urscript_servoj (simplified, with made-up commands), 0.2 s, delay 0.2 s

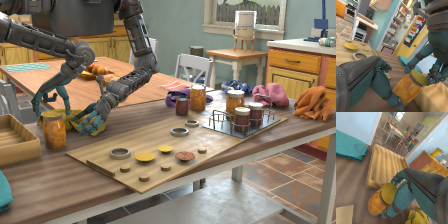R joints 80 65 -112 129 78 -106 -162, 280 -331 130, -2 -2 -100, -64 -77 2, 80, tips 15 0 124, 23 95 125, 7 94 125, -10 40 66. L joints 19 9 -70 89 39 -19 53, 316 -262 79, -37 -82 -45, -91 42 -2, 96, tips 15 9 124, 21 -102 125, 4 -102 125, -13 -103 121. Torso joints 465. Base. Camera 1327 -977 496, -61 73 -30, 77 64 1
right: servoj([1.3919, 1.1390, -1.9536, 2.2537, 1.3577, -1.8461, -2.8240])
right: rq_move(43)
right: set_thumb([0.015, 0.000, 0.124])
right: set_index([0.023, 0.095, 0.125])
right: set_middle([0.007, 0.094, 0.125])
right: set_ring([-0.010, 0.040, 0.066])
left: servoj([0.3323, 0.1490, -1.2271, 1.5501, 0.6730, -0.3307, 0.9322])
left: rq_move(1)
left: set_thumb([0.015, 0.009, 0.124])
left: set_index([0.021, -0.102, 0.125])
left: set_middle([0.004, -0.102, 0.125])
left: set_ring([-0.013, -0.103, 0.121])
set_torso([0.465])
set_base([0.000, 0.000, 0.0000])

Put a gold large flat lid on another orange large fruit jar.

right: servoj([1.3869, 1.1111, -1.9464, 2.2364, 1.3688, -1.8448, -2.8139])
right: set_index([0.023, 0.094, 0.125])
left: rq_move(2)
left: set_thumb([0.015, 0.008, 0.124])
